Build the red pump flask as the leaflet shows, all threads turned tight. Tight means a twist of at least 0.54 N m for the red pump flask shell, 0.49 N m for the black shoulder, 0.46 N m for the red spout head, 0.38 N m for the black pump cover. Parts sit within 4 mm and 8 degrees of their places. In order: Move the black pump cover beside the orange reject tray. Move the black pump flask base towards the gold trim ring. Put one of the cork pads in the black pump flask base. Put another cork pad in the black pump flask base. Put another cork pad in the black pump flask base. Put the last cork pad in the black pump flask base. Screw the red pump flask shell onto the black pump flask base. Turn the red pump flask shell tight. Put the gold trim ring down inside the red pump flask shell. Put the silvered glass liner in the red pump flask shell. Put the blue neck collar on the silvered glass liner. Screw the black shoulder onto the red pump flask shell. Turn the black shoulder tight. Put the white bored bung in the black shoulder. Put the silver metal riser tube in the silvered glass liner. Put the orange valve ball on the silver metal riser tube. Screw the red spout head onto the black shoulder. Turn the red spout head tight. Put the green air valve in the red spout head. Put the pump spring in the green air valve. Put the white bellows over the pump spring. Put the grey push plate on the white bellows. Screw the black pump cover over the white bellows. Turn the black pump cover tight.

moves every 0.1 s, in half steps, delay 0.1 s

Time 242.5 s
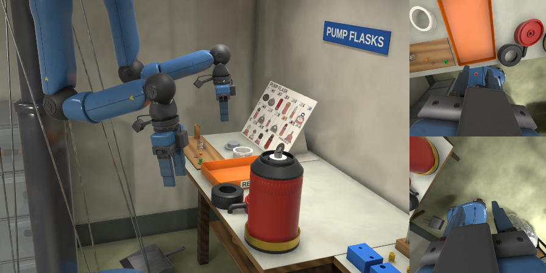C519 R483625507516599494467500406060e403586544 L515627653509600500505499400037e431585650

L465514598500468504500
L464516600500468504500
L466516601500466504500
L467514599500466504500
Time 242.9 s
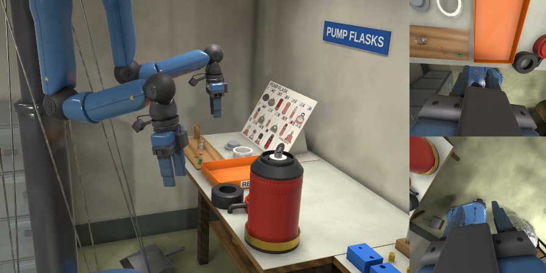C519 R483625507516599494467500406060e403586544 L507631674506600500529498404037e429586651

L467512599500466504500
L467514599501466506500
L467514599501466506500
L469514596500468504500
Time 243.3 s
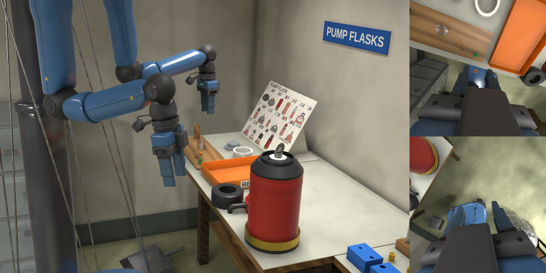C519 R483625507516599494467500406060e403586544 L499634699502600500555499417037e431585655

L475510579501474503500
L481508557501480503500
L491504530
L498500511
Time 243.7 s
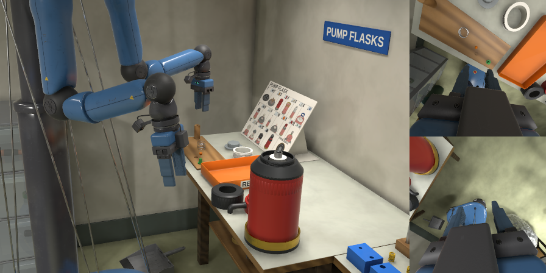C519 R483625507516599494467500406060e403586544 L494636711500600499567500426037e434585659

hold
hold
hold
hold
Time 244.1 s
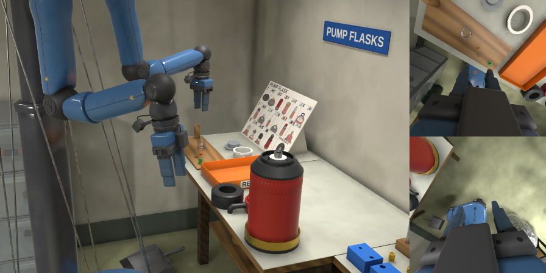C519 R483625507516599494467500406060e403586544 L494636712500600500567500426037e434585659

R500502500 L500502500
R500512500e500512500 L500512500e500512500
R500526500e500528500 L500524500e500528500
R500538500e500540500 L501536498e500540500
